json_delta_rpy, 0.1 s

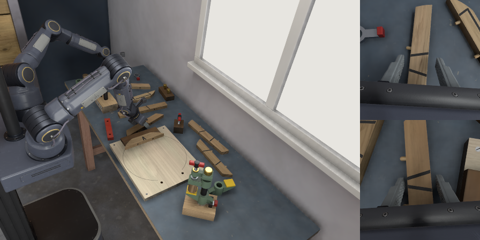R 569 -61 18, 54 13 -83, 24 -97 0, 56. L 673 344 67, 52 -28 -80, -48 -88 0, 56. Base. Camera -51 -1126 1020, 50 61 -61, 81 -58 9

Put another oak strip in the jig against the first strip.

{"right": {"position": {"x": -0.1, "y": 0.5, "z": 0.0}, "grip": 0.14}}
